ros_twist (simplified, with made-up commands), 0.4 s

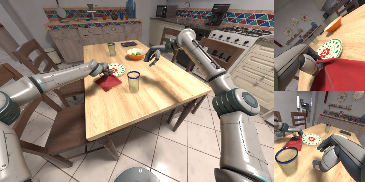R 677 -95 175, -12 49 -86, 85 50 17, 39, tips 15 21 122, 21 75 123, 4 75 123, -13 76 120, -28 77 107. L 740 199 56, 37 3 -93, -93 2 -37, 0, tips 15 -44 120, 22 -57 122, 4 -57 122, -13 -52 119, -28 -55 107. Camera 132 -3 439, 73 -3 -69, -4 -100 0

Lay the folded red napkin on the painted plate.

right_twist: {linear: {x: 0.000, y: 0.000, z: 0.000}, angular: {x: 0.00, y: 0.00, z: 0.00}}
right_gripper: {position: 0.040}
right_thumb: {thumb_x: 0.000, thumb_y: 0.000, thumb_z: 0.000}
right_index: {index_x: 0.000, index_y: 0.000, index_z: 0.000}
right_middle: {middle_x: 0.000, middle_y: 0.000, middle_z: 0.000}
right_ring: {ring_x: 0.000, ring_y: 0.000, ring_z: 0.000}
right_little: {little_x: 0.000, little_y: 0.000, little_z: 0.000}
left_twist: {linear: {x: 0.061, y: -0.004, z: 0.036}, angular: {x: -0.01, y: -0.14, z: 0.00}}
left_gripper: {position: 0.000}
left_thumb: {thumb_x: 0.000, thumb_y: 0.000, thumb_z: 0.000}
left_index: {index_x: 0.000, index_y: 0.000, index_z: 0.000}
left_middle: {middle_x: 0.000, middle_y: 0.000, middle_z: 0.000}
left_ring: {ring_x: 0.000, ring_y: 0.000, ring_z: 0.000}
left_little: {little_x: 0.000, little_y: 0.000, little_z: 0.000}
